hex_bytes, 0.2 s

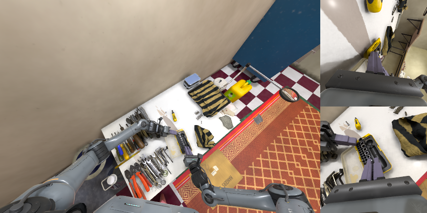R 194 830 36, -10 64 76, 99 15 1, 8. L 116 847 155, 87 48 -10, 47 -88 -5, 0. Base. Camera 882, 0 91 41, 100 0 0

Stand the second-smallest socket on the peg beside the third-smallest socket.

8017BC8277857A7786FFF800800800800800800FF7800800800
